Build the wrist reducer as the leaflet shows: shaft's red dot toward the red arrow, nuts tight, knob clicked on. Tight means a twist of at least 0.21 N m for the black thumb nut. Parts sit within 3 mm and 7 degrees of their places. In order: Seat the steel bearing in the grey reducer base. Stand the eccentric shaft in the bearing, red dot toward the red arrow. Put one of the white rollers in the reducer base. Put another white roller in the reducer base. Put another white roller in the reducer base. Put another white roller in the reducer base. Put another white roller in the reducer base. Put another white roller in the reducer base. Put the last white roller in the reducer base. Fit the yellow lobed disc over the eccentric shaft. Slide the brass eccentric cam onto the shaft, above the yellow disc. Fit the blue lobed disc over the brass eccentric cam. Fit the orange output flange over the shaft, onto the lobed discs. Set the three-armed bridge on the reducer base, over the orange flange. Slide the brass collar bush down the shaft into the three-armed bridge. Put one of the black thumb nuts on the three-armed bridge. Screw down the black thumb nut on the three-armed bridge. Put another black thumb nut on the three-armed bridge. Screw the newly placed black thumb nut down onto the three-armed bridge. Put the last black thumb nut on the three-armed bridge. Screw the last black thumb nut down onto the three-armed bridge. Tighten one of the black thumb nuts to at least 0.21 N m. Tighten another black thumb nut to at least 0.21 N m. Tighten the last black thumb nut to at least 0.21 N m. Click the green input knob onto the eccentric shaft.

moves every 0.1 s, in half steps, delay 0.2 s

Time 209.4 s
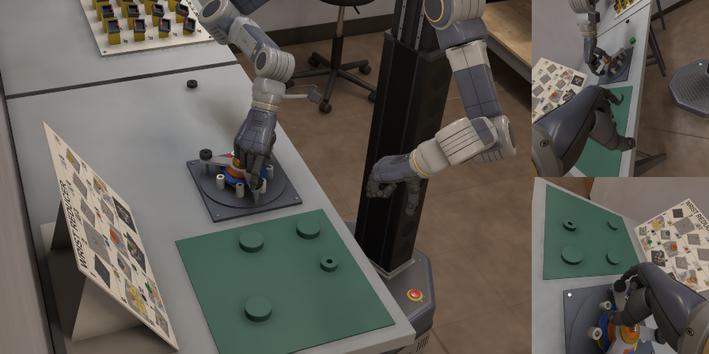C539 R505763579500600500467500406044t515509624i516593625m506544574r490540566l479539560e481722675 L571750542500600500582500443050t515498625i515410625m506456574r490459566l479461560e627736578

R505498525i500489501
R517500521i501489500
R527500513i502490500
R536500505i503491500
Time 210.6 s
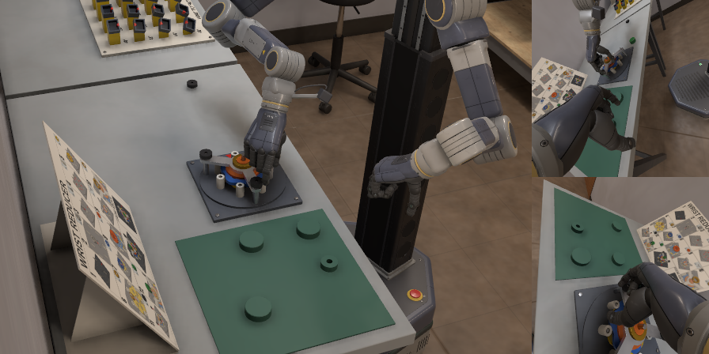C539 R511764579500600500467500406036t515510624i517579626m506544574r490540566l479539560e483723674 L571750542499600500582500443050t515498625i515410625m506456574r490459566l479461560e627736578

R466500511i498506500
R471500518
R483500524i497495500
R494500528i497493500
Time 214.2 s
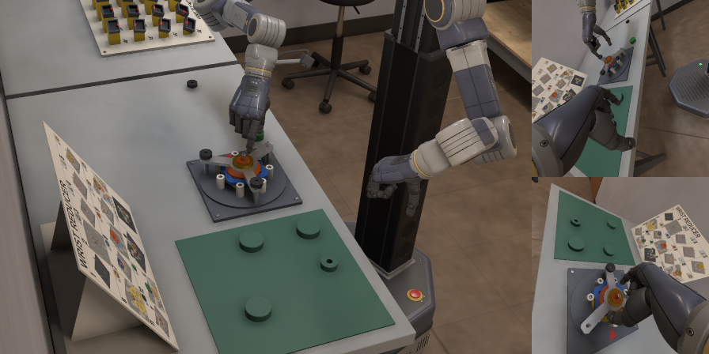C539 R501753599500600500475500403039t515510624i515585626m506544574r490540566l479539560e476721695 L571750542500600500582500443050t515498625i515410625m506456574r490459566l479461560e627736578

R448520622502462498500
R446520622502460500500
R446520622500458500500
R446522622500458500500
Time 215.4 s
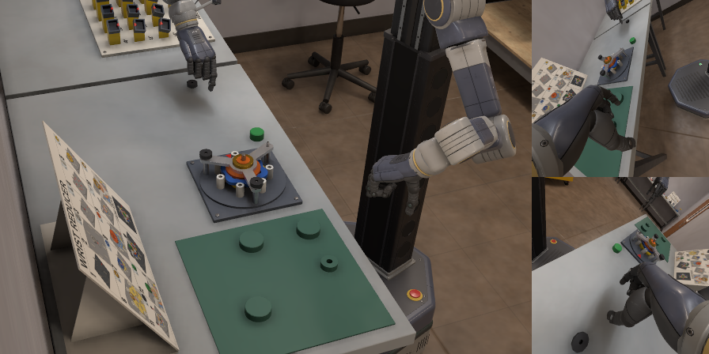C539 R467766679500600499557499418039t515510624i515584626m506544574r490540566l479539560e498706756 L571750542500600500582500443050t515498625i515410625m506456574r490459566l479461560e627736578

R484532540502490500500
R495522515
hold
hold
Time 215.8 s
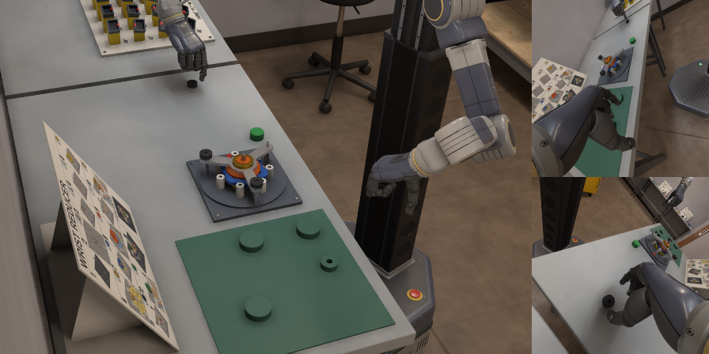C539 R460771696501600499568499427039t515509624i515584626m506544574r490540566l479539560e498705756 L571750542500600500582500443050t515498625i515410625m506456574r490459566l479461560e627736578

hold
hold
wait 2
R502500500
hold
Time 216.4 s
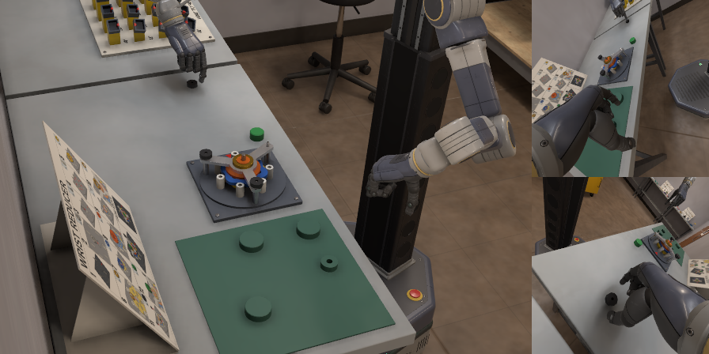C539 R460772696500600500568500427039t515509624i515584626m506544574r490540566l479539560e498705756 L571750542500600500582500443050t515498625i515410625m506456574r490459566l479461560e627736578

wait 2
R500514500t500508500i500493500
R500528498t500502500i500499500
R500532500t501507500i501495500m500500498r500500498l500501499
R500528502t500503500i500495500m501500500r500499500l500501500
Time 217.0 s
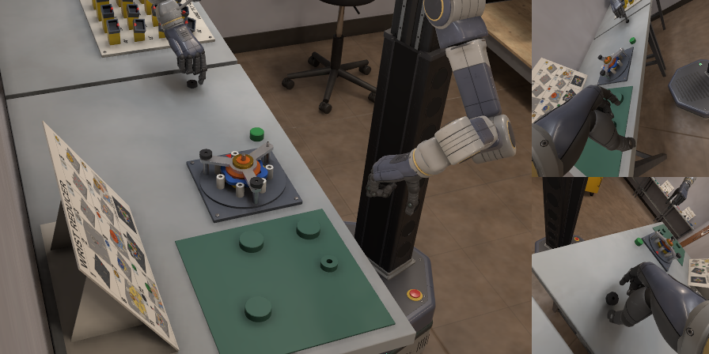C539 R459775696500600500568500427034t515513624i515581626m506544574r490540566l479539560e498706756 L571750542500600500582500443050t515498625i515410625m506456574r490459566l479461560e627736578

R502516500500500502500t500503500m500500501r500500501
Rt500503500i500495500r500500501l500500501
Ri500496499
Rt501507499i501492498m500500498r500500498l500500498
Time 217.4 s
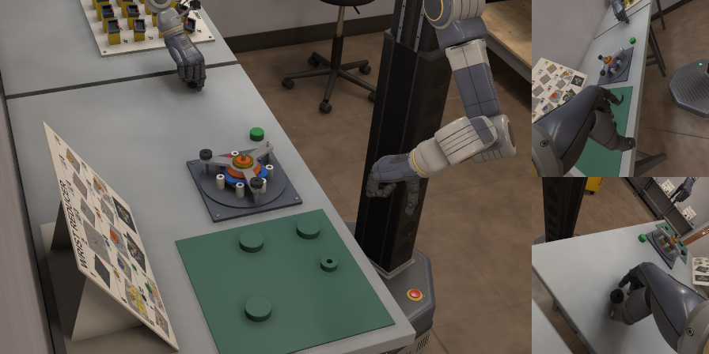C539 R459780695500600500568500427028t515517624i515576626m506544574r490540566l479540559e498709754 L571750542500600500582500443050t515498625i515410625m506456574r490459566l479461560e627736578

Rt500504500i500495500m501500500r500500499l500499500
Rt500503500r500500501
Rt499502501i499498501m500500501r500500501
R502500502t500503500i500495500
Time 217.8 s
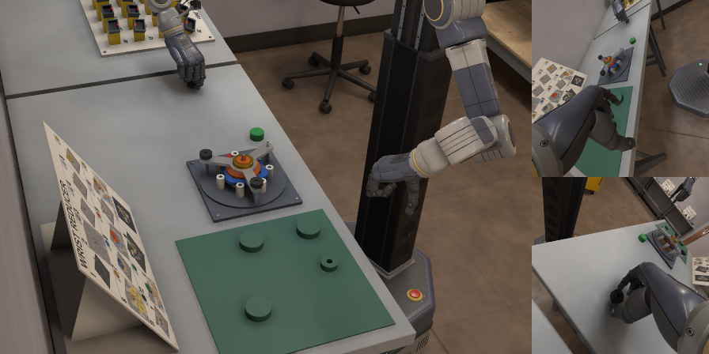C539 R459780696500600500568500427019t516522624i515570625m507544574r490540565l478539559e498709754 L571750542500600500582500443050t515498625i515410625m506456574r490459566l479461560e627736578

Rt500504500i500494500
Rt500505500i500494500
Rt500504499i500496499
Rt500508498i501492497m500500498r500500498l501501498
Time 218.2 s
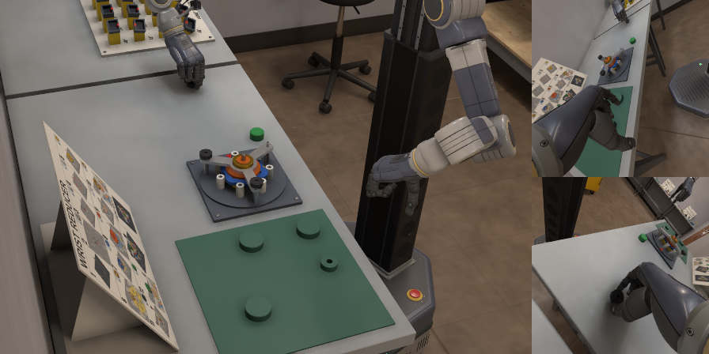C539 R459780696500600500568500427015t515524625i515567626m506544574r490540566l478539560e498709754 L571750542500600500582500443050t515498625i515410625m506456574r490459566l479461560e627736578

Rt501512497i502488496m500500497r500500497
Ri502489497m500500497r500500497l501501497
Rt501512497m500500497r500500497
Rm500500497r500500497l500500498
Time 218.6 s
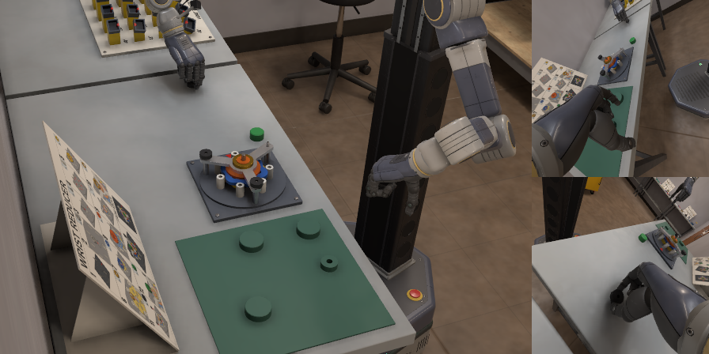C539 R459780696500600500568500427014t515525624i515565625m506544572r490540564l479539558e498709754 L571750542500600500582500443050t515498625i515410625m506456574r490459566l479461560e627736578

R502494500m500500497r500500497l500500498
R507474494e495484505
R513454483i501489497m500500497r500500497l500501498
R531458452
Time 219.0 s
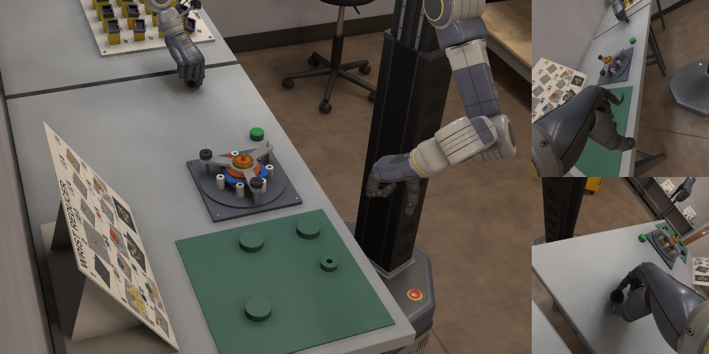C539 R459779695500600500568500427014t515526624i515565625m507544568r490540560l479540555e498709754 L571750542500600500582500443050t515498625i515410625m506456574r490459566l479461560e627736578

R549470424t502511498m500500497r500501498l500501498e490500494
R556476410e483504487
R558478408500502500500m500501498r500501498l500501498e479510480
R558480408e476512473
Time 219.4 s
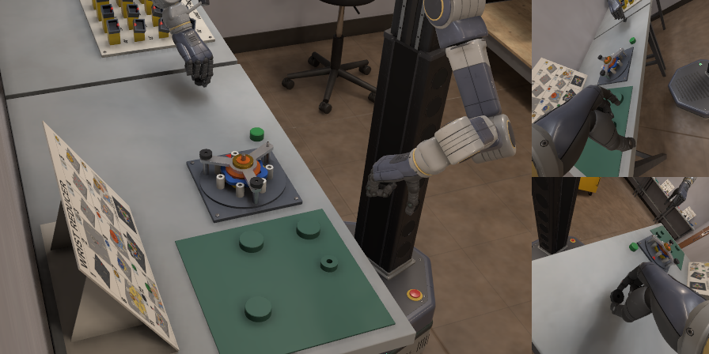C539 R467771683500600500568501427014t515526624i515565625m507544565r490541558l478541553e497706755 L571750542500600500582500443050t515498625i515410625m506456574r490459566l479461560e627736578

R556480410e470512467
R558480410498502500500m500500499r499502499e465510461
R558480410e459510454
R558480410498502498500e455508442
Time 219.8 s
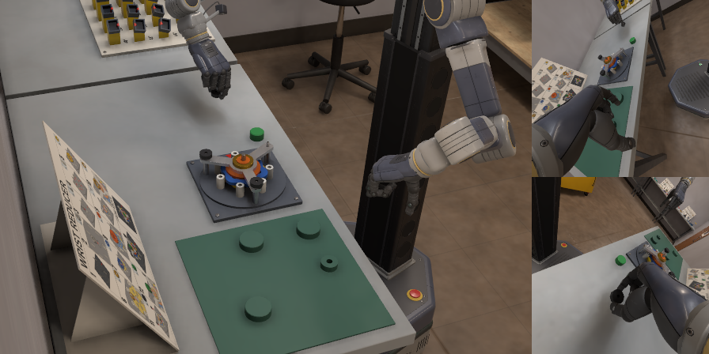C539 R479766662500600501568501426014t515526624i515565625m507545563r490541556l478542551e491708749 L571750542500600500582500443050t515498625i515410625m506456574r490459566l479461560e627736578

R556480410
R556480410500502500500
R558480410
R558480410498502500500e461502412
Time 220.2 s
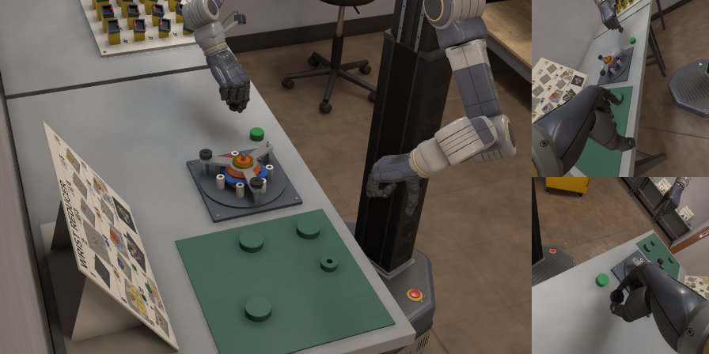C539 R491762641500600500567500425014t515526624i515565625m507545563r490543556l478542551e481710737 L571750542500600500582500443050t515498625i515410625m506456574r490459566l479461560e627736578

R557480412e466498407
R553480415498502500500e473496404
R550484420e482498408
R535502445498502500500e494504436
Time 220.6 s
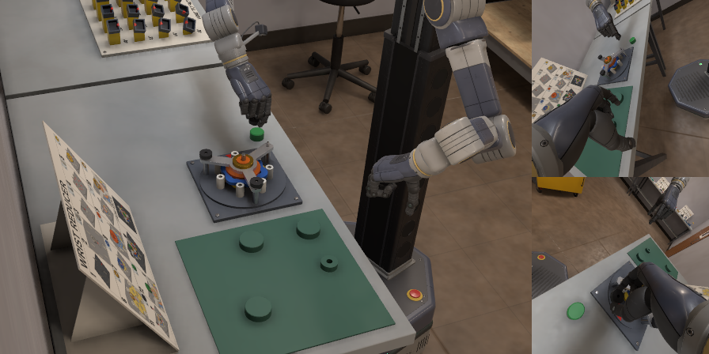C539 R504758621500600501566500425014t515526624i515565625m507545563r490543556l478542551e472710716 L571750542500600500582500443050t515498625i515410625m506456574r490459566l479461560e627736578

R519520473
R507516492
hold
R499500504
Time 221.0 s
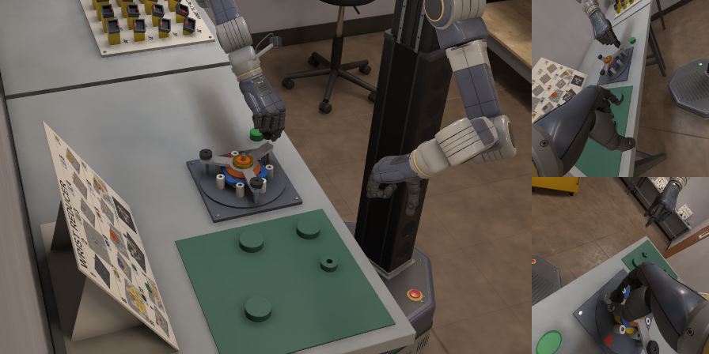C539 R510759610500600500565500424014t515526624i515565625m507545563r490543556l478542551e470711702 L571750542500600500582500443050t515498625i515410625m506456574r490459566l479461560e627736578

hold
hold
hold
R500500502
R502504502
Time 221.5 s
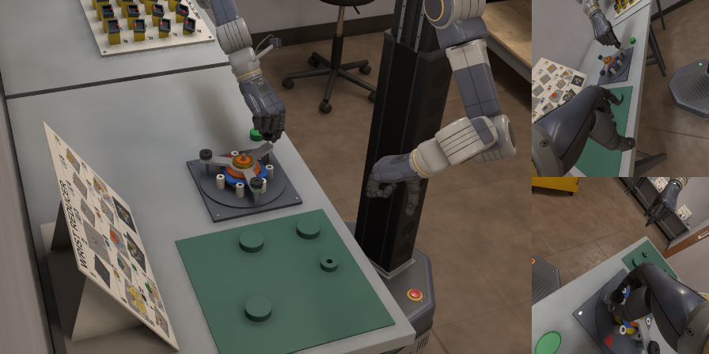C539 R510759610500600500565500424014t515526624i515565625m507545563r490543556l478542551e470712702 L571750542500600500582500443050t515498625i515410625m506456574r490459566l479461560e627736578

R502506502
R500508502502500500500
R500508502
R502508502
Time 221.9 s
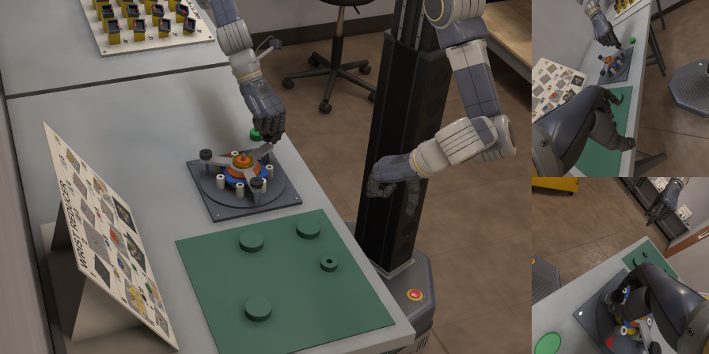C539 R510761609500600500565500424014t515526624i515565625m507545563r490543556l478542551e470712702 L571750542500600500582500443050t515498625i515410625m506456574r490459566l479461560e627736578

R500508502
R500508502
R500506502
hold
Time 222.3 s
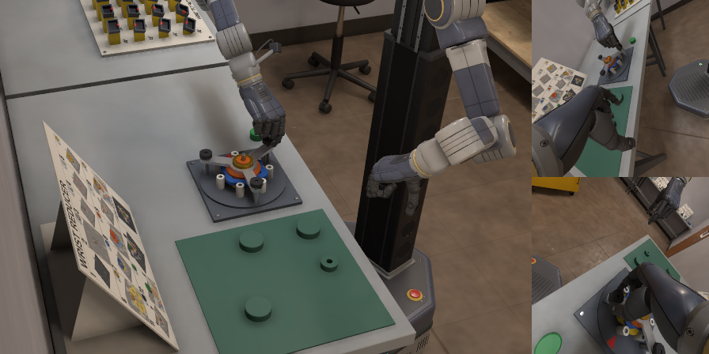C539 R510763609500600501565501424014t515526624i515565625m507545563r490543556l478542551e471713701 L571750542500600500582500443050t515498625i515410625m506456574r490459566l479461560e627736578

hold
Rt500509498i501492498
Rt500503499i500497499
Rt500499500i500501500
Rt500498500i500502500
Rt500497500i500503500
Rt500496500i500504500
Rt500489500i500512500m500499505r500498504l501498502
Rt500487500i500515500m500498507r500499504l500499503
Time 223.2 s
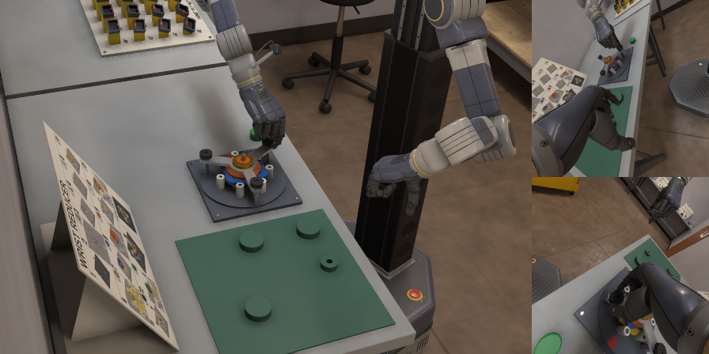C539 R510763609500600501565501424018t515523624i515568625m507545563r490543556l478542551e471713701 L571750542500600500582500443050t515498625i515410625m506456574r490459566l479461560e627736578

Rm500498507r500498507l500498505
Rm500500506l500500504
Rr500500504
Rm499501503r500500502l501500502
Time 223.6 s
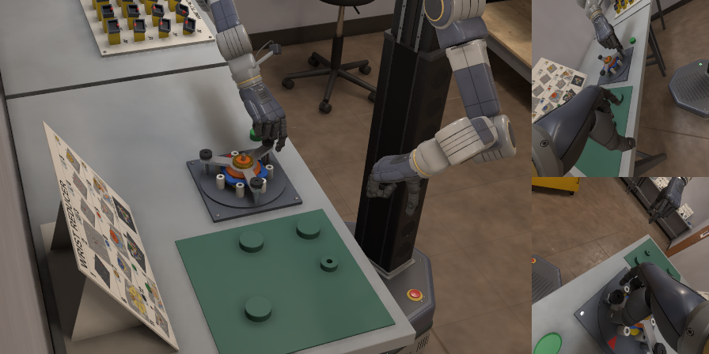C539 R510763609500600501565501424037t515510624i515583625m507543569r490541560l478540554e471713701 L571750542500600500582500443050t515498625i515410625m506456574r490459566l479461560e627736578

R499500504r500500502
R490500512m500500501r500500502
R484498522l500500501
R485498524
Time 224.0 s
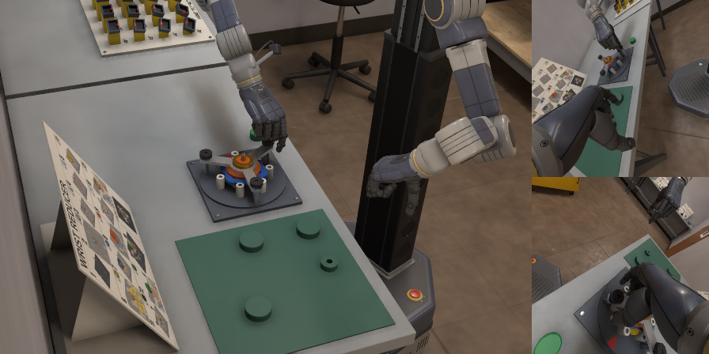C539 R510763610500600501565501424040t515509624i515584625m506543574r490540565l479540558e471713702 L571750542500600500582500443050t515498625i515410625m506456574r490459566l479461560e627736578

R484498520
R477498507l501499501
R467500499e494492501
R467500507i500493500e496492509
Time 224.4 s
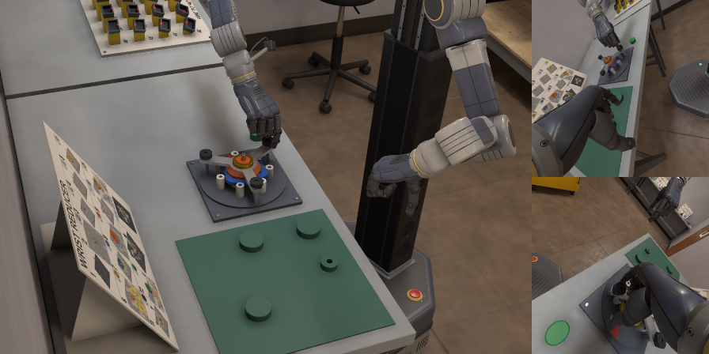C539 R507763614500600501565500424041t515509624i515587625m506543574r490540566l478540559e471713707 L571750542500600500582500443050t515498625i515410625m506456574r490459566l479461560e627736578

R474500522i500491501e501496522
R491500535i501490501e504500530
R510500539i503490501e507502531
R532500534i504491500e507504521
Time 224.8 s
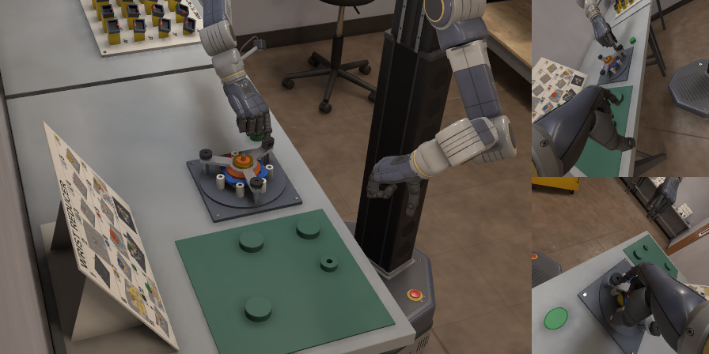C539 R501763614500600500565500424043t515509624i513590625m506543574r490540566l479539560e471712709 L571750542500600500582500443050t515498625i515410625m506456574r490459566l479461560e627736578

R548502524i504496500e506506507
R543502499i502504500e499506488
R528500478500498500500i501506500e494502471
R505500468i499507500
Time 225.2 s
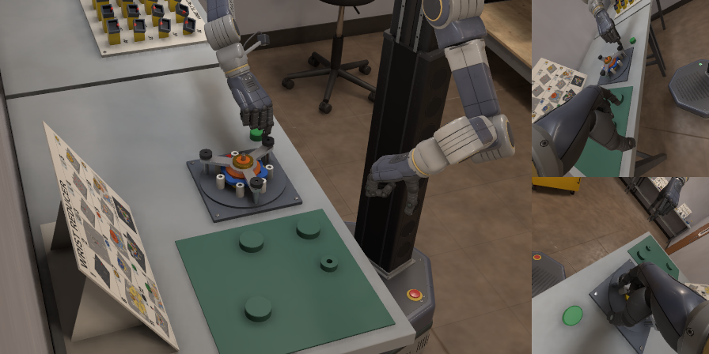C539 R504763621500600500564500424035t515509624i516576625m506543574r490540566l479539560e473713714 L570750543500600500582500443050t515498625i515410625m506456574r490459566l479461560e627736578

R487500466i498507500
R470498474i498508500
R458500486i498501500
R462500506i497497500
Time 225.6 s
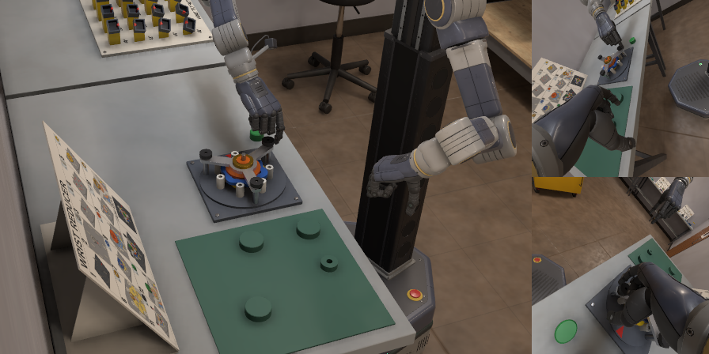C539 R508763615501600501566500425040t515509624i518585625m506543574r490540566l479539560e472713708 L571750542500600500582500443050t515498625i515410625m506456574r490459566l479461560e627736578

R474500524i497494501
R491498535i498491501
R510498539i501489501
R530500536i503488501e505498523
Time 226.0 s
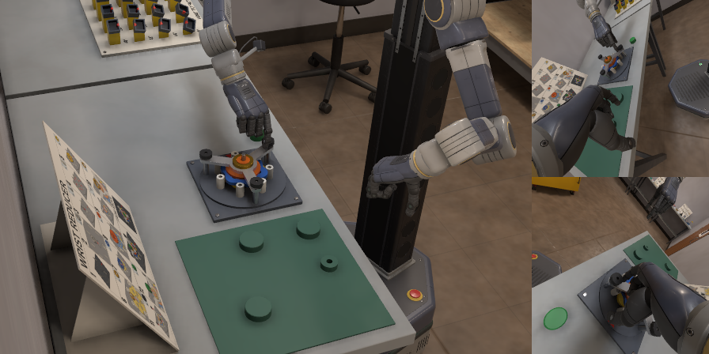C539 R501764614500600500565500424044t515509624i513592625m506543574r490540566l479539560e472713709 L571750542500600500582500443050t515498625i515410625m506456574r490459566l479461560e627736578

R549502528i503492500e502500510
R553502507i502501500e499504488
R533500483i501507500e496504470
R509500467i501509500e492500463
